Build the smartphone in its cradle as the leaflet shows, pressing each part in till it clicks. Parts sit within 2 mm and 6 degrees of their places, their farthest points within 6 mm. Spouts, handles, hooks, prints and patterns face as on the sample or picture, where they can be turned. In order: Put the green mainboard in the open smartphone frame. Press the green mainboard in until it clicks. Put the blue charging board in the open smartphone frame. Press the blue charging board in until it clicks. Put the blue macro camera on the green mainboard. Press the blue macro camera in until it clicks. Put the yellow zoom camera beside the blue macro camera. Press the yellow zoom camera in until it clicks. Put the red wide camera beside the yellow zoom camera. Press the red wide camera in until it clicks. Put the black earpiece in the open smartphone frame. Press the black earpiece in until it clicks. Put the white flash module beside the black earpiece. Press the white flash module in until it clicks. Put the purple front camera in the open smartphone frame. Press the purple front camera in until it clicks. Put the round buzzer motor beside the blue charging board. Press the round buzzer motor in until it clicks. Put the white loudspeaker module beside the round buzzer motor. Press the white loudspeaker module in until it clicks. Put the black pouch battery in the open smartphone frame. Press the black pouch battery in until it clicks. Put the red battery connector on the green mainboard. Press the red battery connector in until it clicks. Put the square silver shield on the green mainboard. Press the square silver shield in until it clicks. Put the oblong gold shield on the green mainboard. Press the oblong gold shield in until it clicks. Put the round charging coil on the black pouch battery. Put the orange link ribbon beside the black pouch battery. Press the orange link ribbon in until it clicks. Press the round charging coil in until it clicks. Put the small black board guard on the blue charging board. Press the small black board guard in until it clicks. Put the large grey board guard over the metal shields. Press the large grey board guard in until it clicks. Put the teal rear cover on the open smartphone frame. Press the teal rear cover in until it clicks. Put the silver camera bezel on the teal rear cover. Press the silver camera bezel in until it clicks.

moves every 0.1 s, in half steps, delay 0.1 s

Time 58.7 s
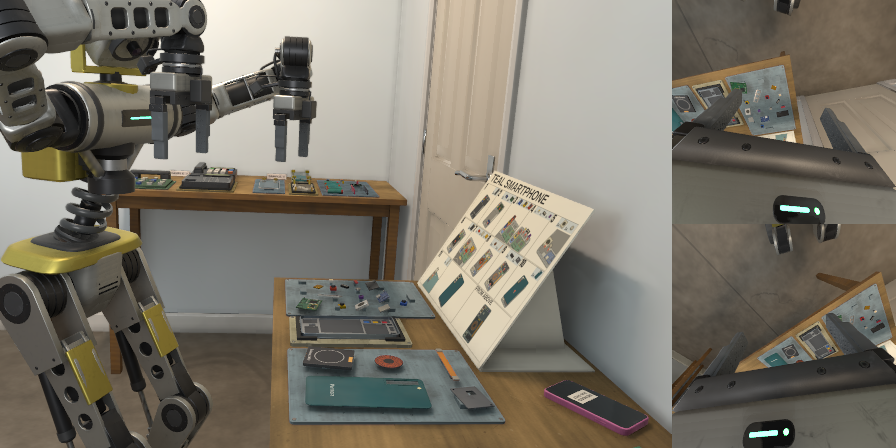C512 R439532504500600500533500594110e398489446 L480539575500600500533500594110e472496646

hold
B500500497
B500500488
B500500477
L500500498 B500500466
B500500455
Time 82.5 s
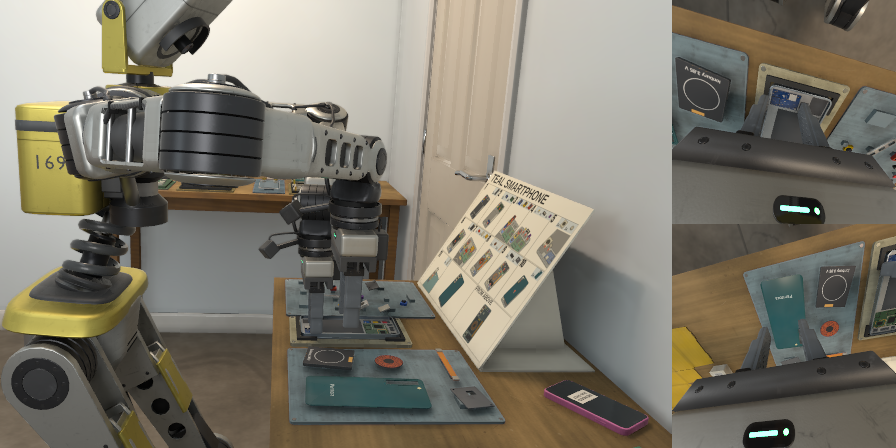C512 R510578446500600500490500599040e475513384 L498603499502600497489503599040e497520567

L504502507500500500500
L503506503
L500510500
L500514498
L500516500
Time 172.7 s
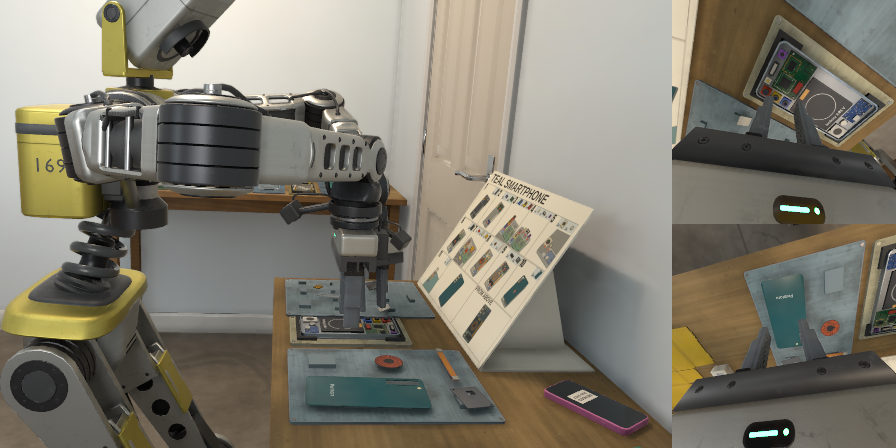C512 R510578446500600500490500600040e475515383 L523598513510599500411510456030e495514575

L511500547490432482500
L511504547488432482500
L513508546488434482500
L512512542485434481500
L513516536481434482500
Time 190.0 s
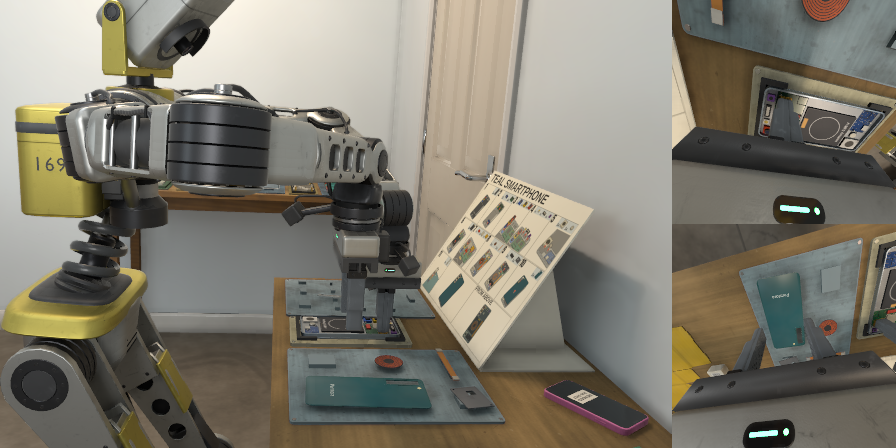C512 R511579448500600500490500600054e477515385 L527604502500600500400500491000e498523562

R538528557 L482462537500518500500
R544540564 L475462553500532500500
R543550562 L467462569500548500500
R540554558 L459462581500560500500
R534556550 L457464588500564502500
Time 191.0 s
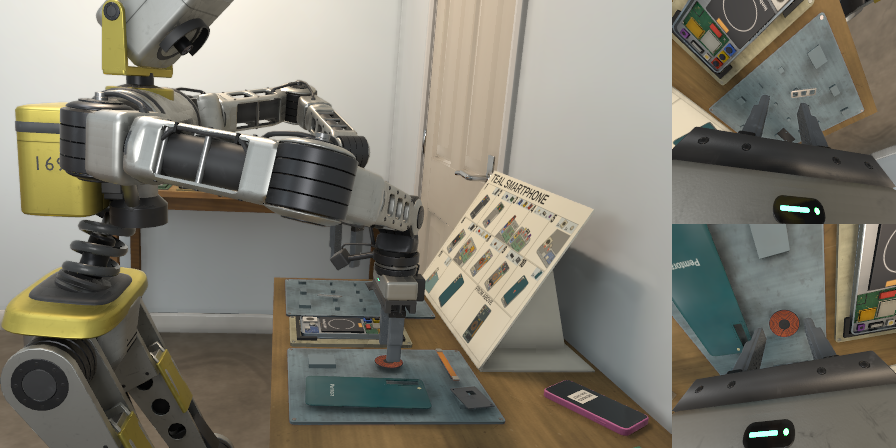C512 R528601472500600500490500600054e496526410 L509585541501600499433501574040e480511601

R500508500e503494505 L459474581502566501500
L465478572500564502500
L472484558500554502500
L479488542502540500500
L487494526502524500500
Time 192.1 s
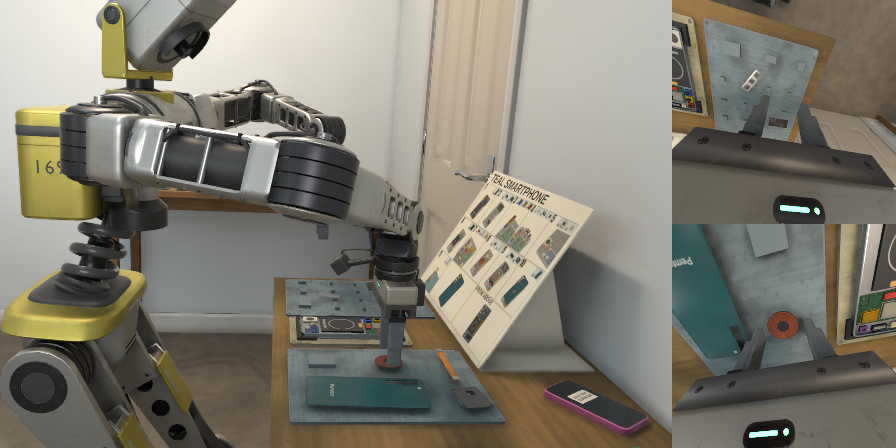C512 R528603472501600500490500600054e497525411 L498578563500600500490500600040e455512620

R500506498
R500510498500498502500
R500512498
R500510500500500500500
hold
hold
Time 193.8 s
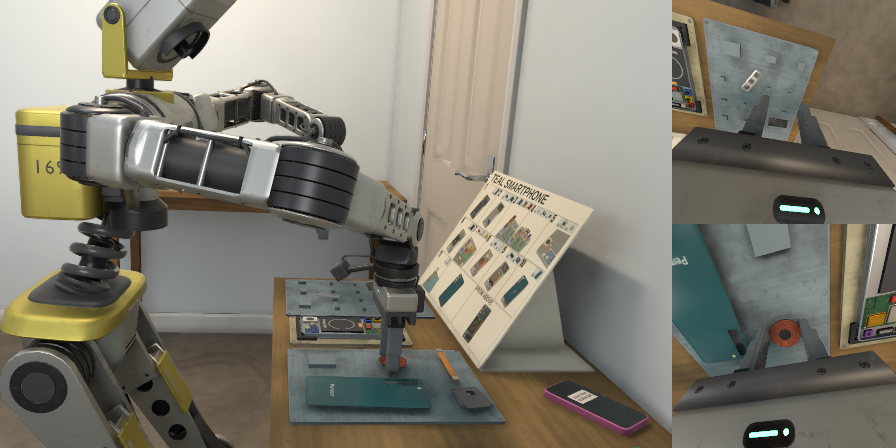C512 R528605472500600500490500599043e497527411 L498578563500600500490500600040e455512620

R499490502
R496480507
R487472524
R477468542
R465472562
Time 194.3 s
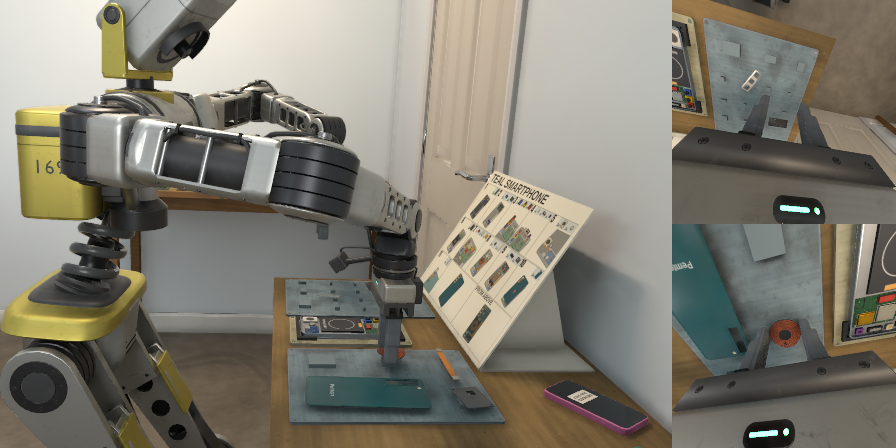C512 R526601474500600500490500599043e497525412 L498578563500600500490500600040e455512620

R458480575500502500500
R454490583
R454500583
R458510575
R465514563
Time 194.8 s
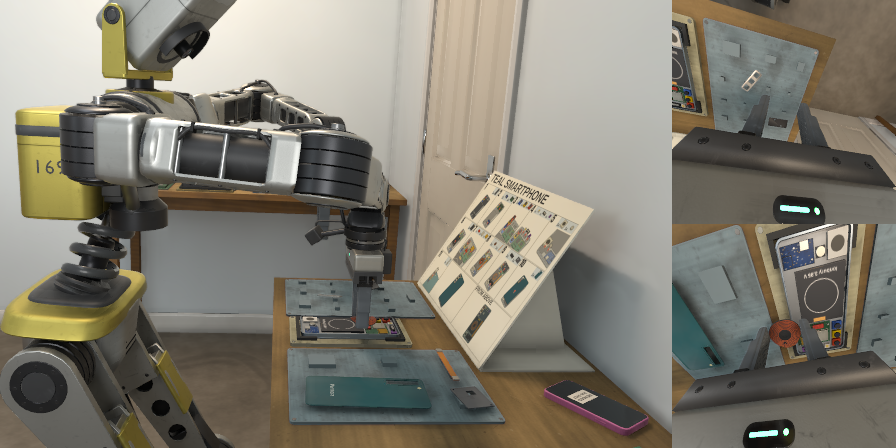C512 R515597495500600500491500600043e502524426 L498578563500600500490500600040e455512620

R474520547
R483522533
R491518516
R495512505
R498506500
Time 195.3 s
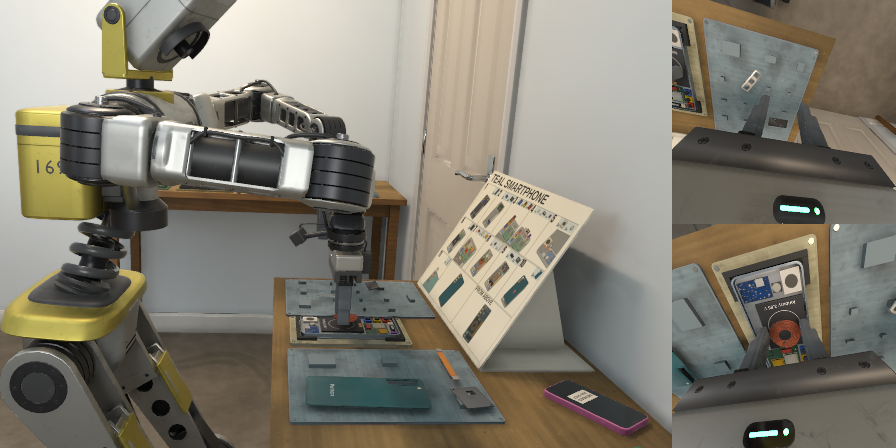C512 R509602506500600500491500600043e503528437 L498578563500600500490500600040e455512620

R500502500
hold
hold
R500500500
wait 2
R502502500
R502504500
R502506500
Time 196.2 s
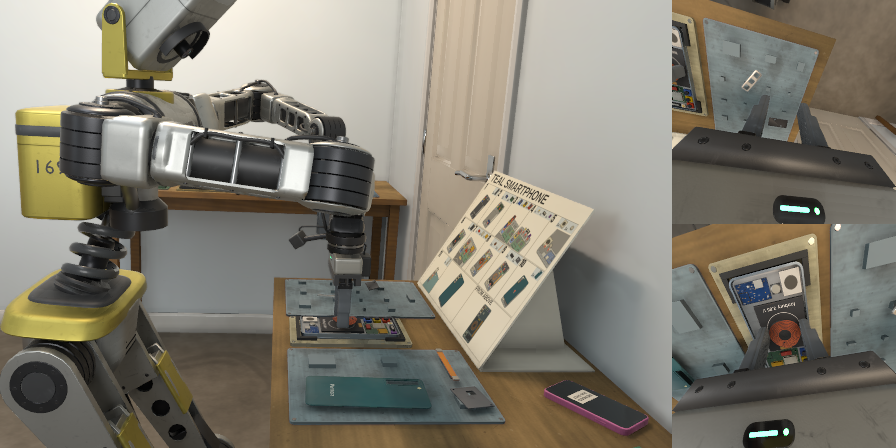C512 R509603506500600500491500600043e503529437 L498578563500600500490500600040e455512620

hold
R500502500
hold
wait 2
R500500500500500500505
hold
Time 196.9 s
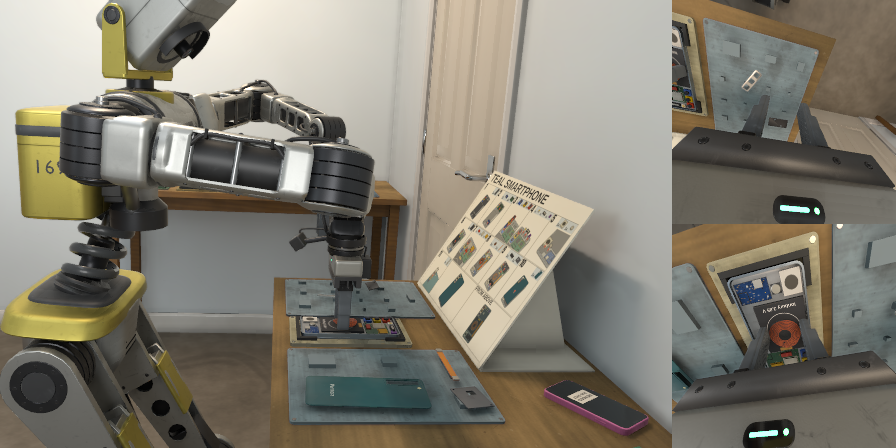C512 R509604506500600500491500600043e503529437 L498578563500600500490500600040e455512620

hold
hold
R500496500
R500490500
R500490500
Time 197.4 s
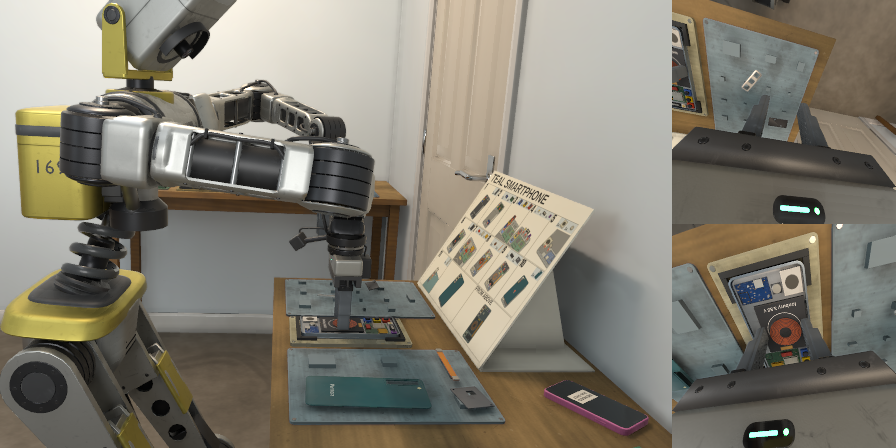C512 R509603506500600500491500600048e503529437 L498578563500600500490500600040e455512620

R500494500
R500500500500500500472
R500504500
R500508500
R500510500
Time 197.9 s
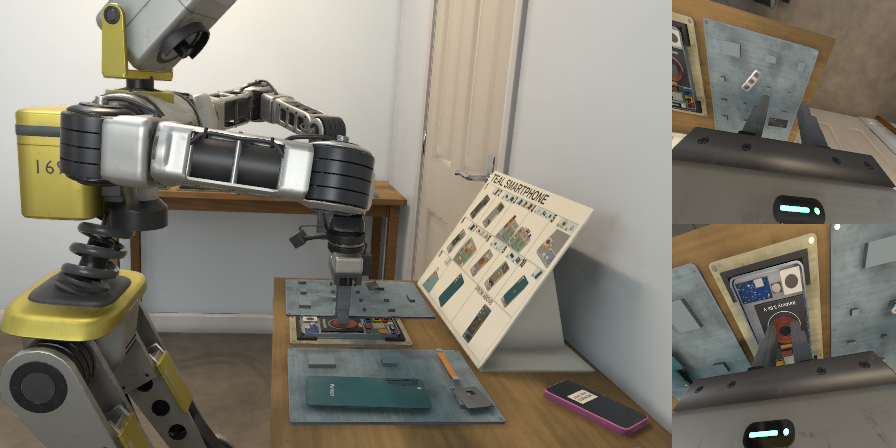C512 R509603507500600500491500600020e503528437 L498578563500600500490500600040e455512620

R500514500
R500518498
R500526498
R501534496
R501540496
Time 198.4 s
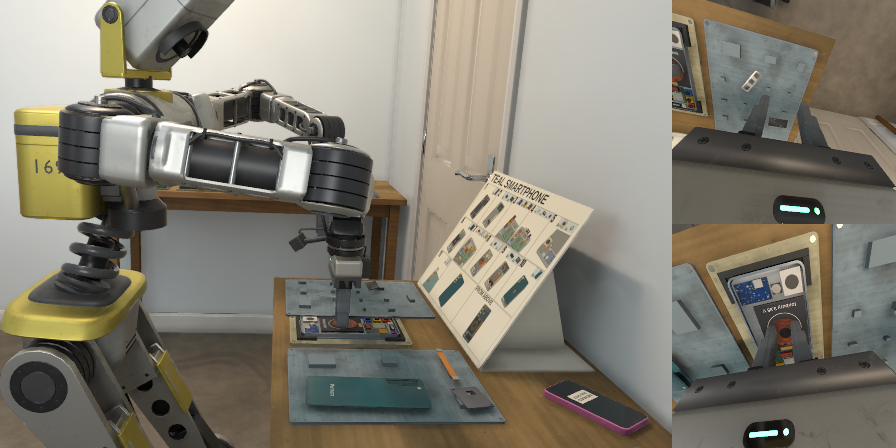C512 R509604506500600500491500600020e503529437 L497578563500600500490500600040e455512620

hold
hold
R500518498
R501498498
R508484490500502500500
R518472481501508498497
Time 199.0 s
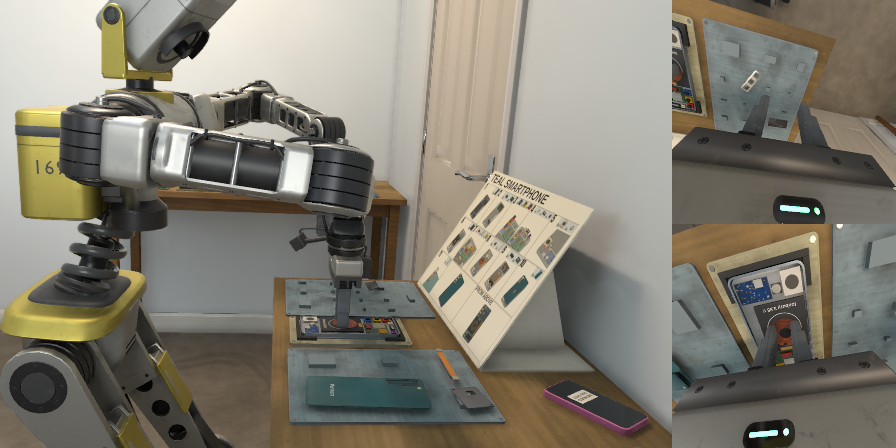C512 R509604506500600500491500600020e503529437 L498578563500600500490500600040e455512620

R533474466501522498500
R548480452500538500500
R563484436500558500500
R572488428500572500500
R575494423500576502500
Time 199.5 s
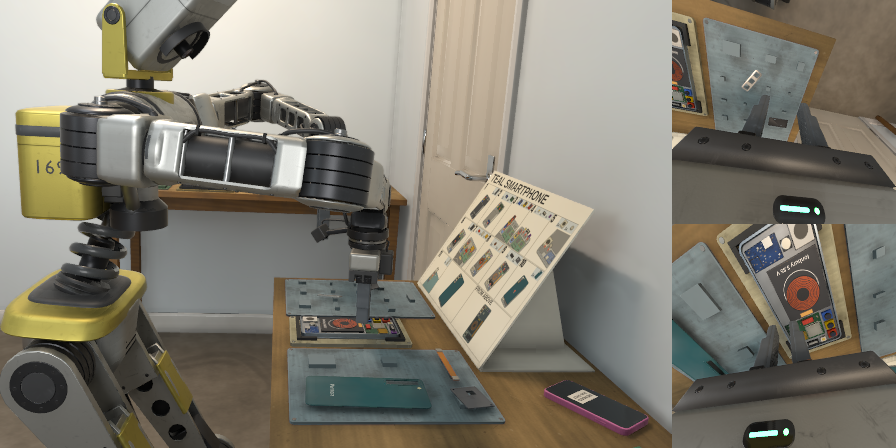C512 R522597493501600500527500596017e501525424 L498578563500600500490500600040e455512620

R576498421500578500500
R576502421500578500500e490496467
R575506423500576500500
R568512431500576500500
R560516441500574500500
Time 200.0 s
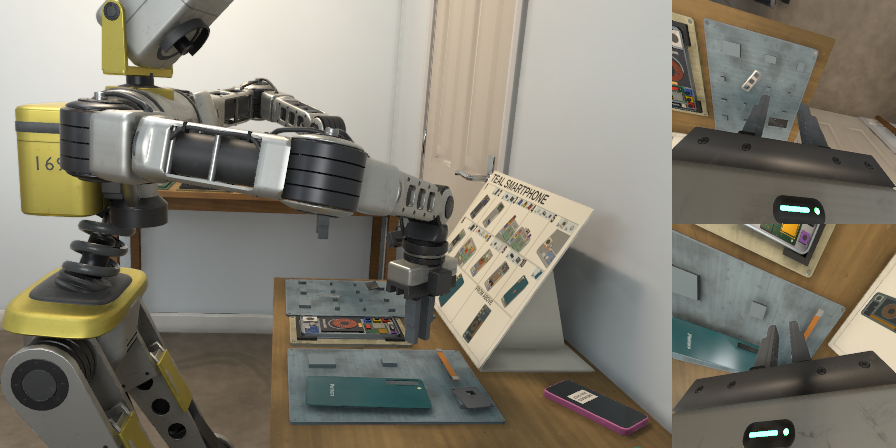C512 R542598471500600500585500553017e499526416 L498578563499600500490500600040e455511620

R547516454500564498500
R532518468500548498500
R518516481500528500500
R506512492500510500500
R501506498
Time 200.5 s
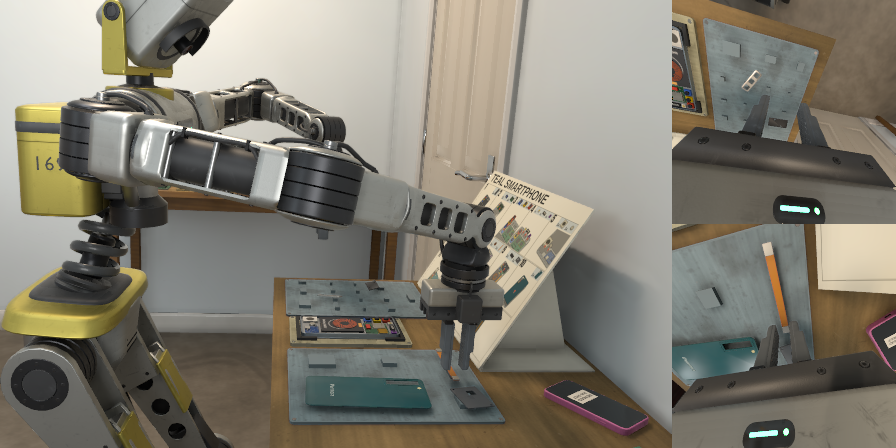C512 R552602462500600500599500510017e499528416 L498578563500600500490500600040e455511620

R500502500498500500500
hold
R500500500
hold
hold
hold
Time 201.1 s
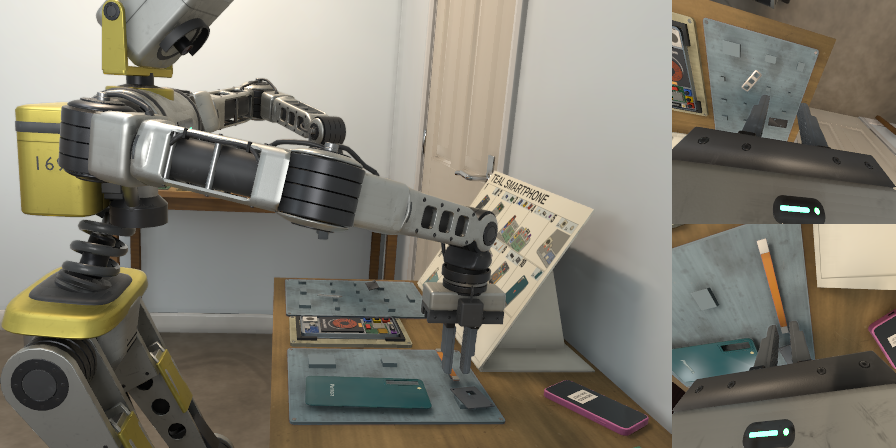C512 R552602462500600500600500510017e499529417 L498578563500600500490500600040e455511620

R500506498
R499512496500502498500
R500512498
R500508500
R500506500
hold
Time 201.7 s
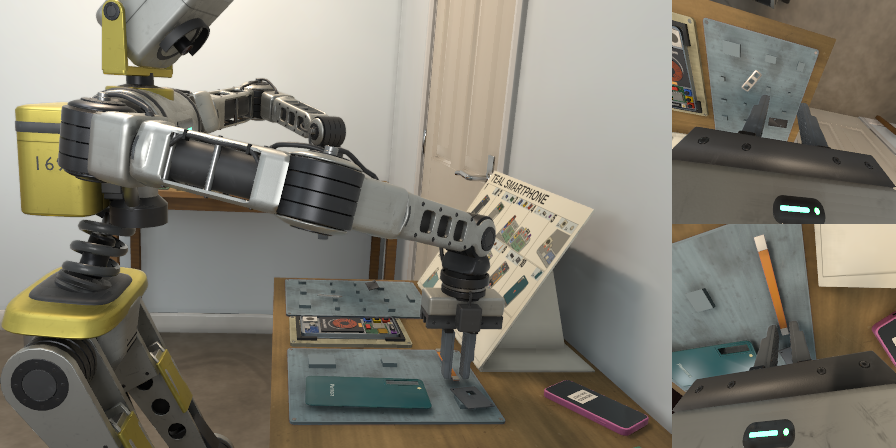C512 R552605461501600499600500509017e499530417 L498578563500600500490500600040e455511620

hold
hold
R500500500500500500497
hold
R500500500500500500497
hold
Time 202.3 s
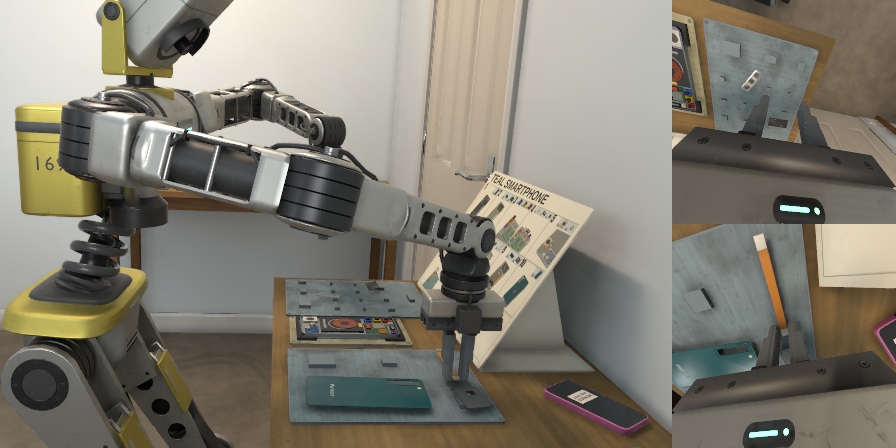C512 R552605461501600499600500509014e499530417 L498578563500600500490500600040e455511620

R500500500500500500497
hold
hold
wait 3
R497490503500498500500
R494482508500492500500
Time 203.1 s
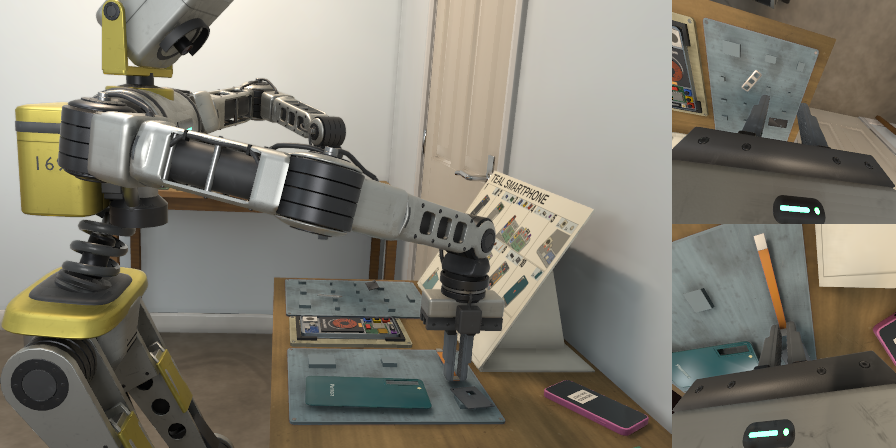C512 R551604461500600499600500509009e499529416 L498578563500600500490500600040e455511620

R484474520500478500500
R469470536500462500500
R456474551500444500500
R447480562500428502500
R442486569500422502500
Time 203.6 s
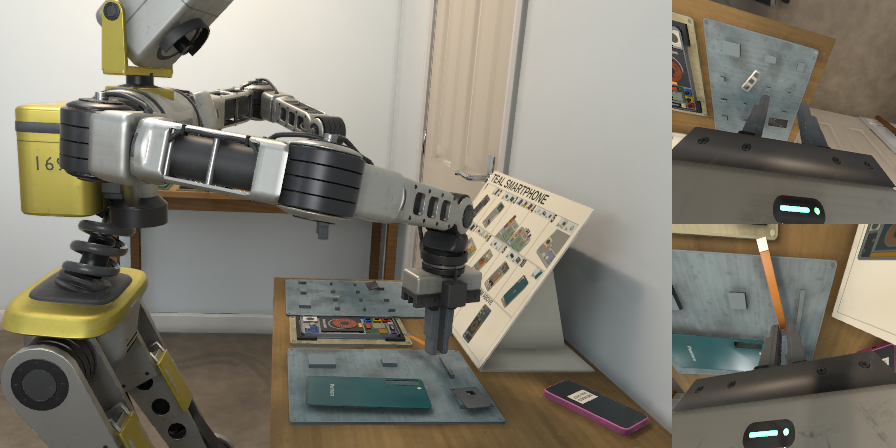C512 R542597472500600500587500550009e499526417 L498578563500600500490500600040e455511620

R442494569500422500500
R442500569500422500500e509492531
R442504567500424502500
R447508562500424502500
R455512554500424500500
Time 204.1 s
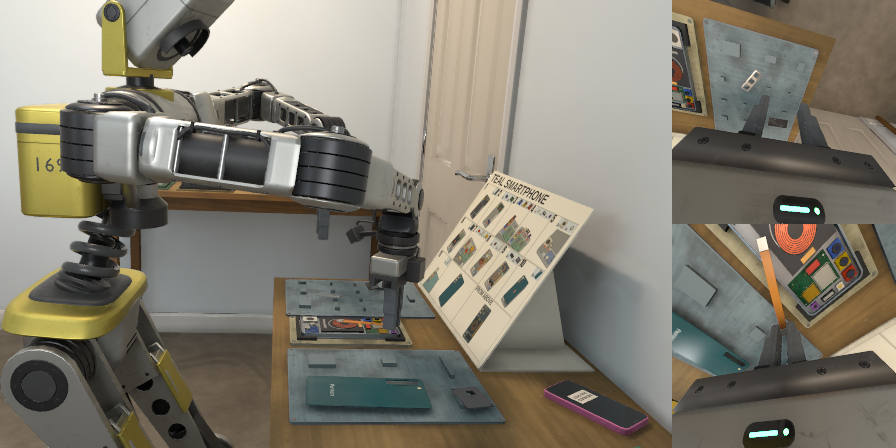C512 R528597489500600500537500593009e501525424 L498578563500600500490500600040e455511620

R466514541500436500500
R476514528500452500500
R485514516500472500500
R493510506500490500500
R499506502500498500500
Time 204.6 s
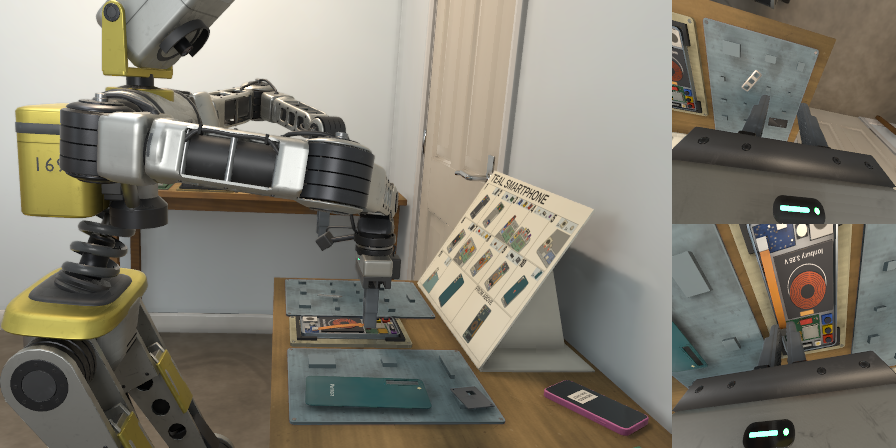C512 R521601498500600500492500600009e502527431 L498578563500600500490500600040e455511620

hold
hold
hold
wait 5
R502506500
R502514500500498500500
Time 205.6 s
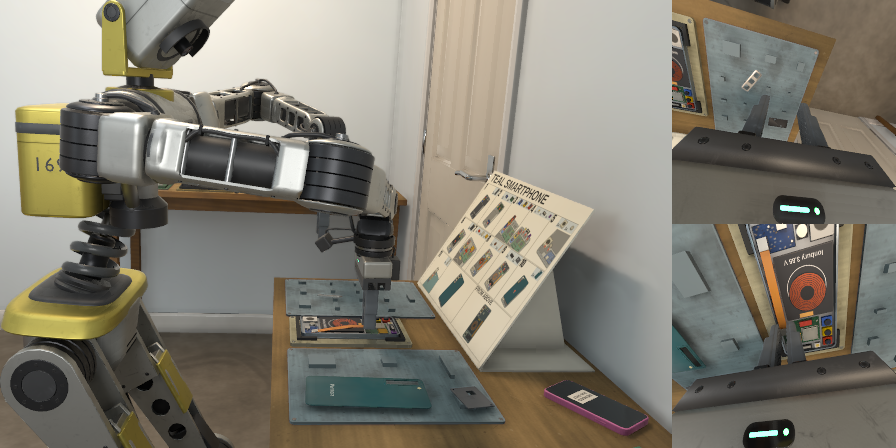C512 R521602498500600500492500600009e502527431 L498578563500600500490500600040e455511620

R500512502
R500506502
hold
hold
hold
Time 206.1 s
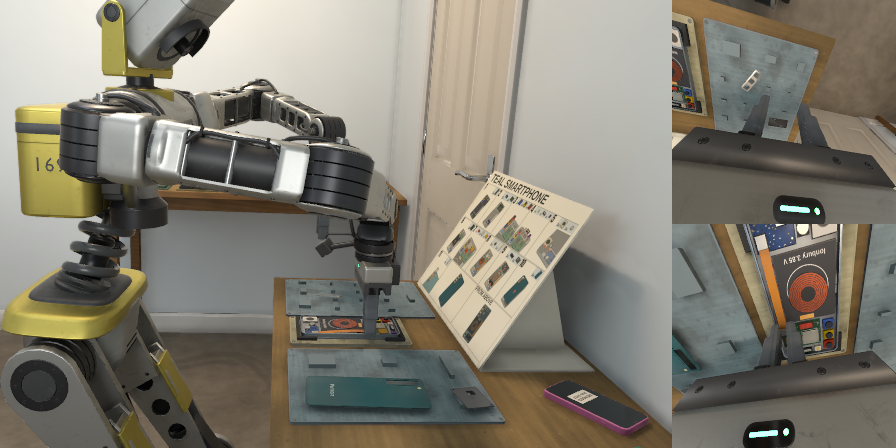C512 R521603498500600500491500600009e502528432 L498578563500600500490500600040e455511620

R500500498500500500504
hold
hold
hold
hold
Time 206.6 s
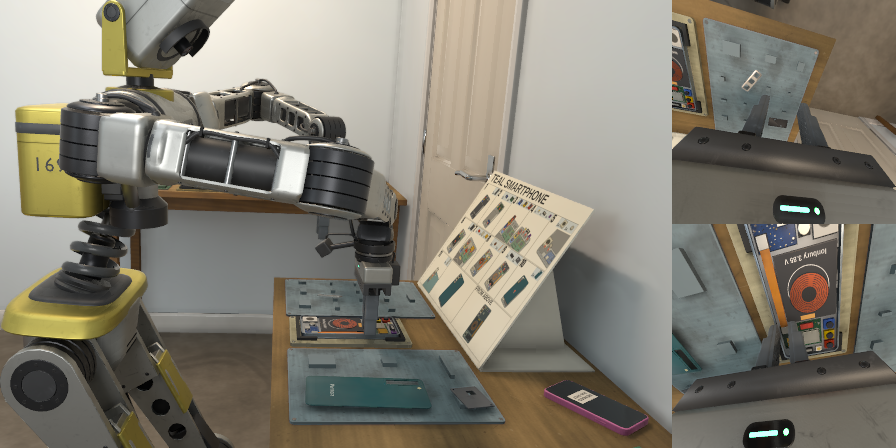C512 R521603498500600500491500600013e502528431 L498578563500600500490500600040e455511620

hold
hold
hold
R496492499
R486486495
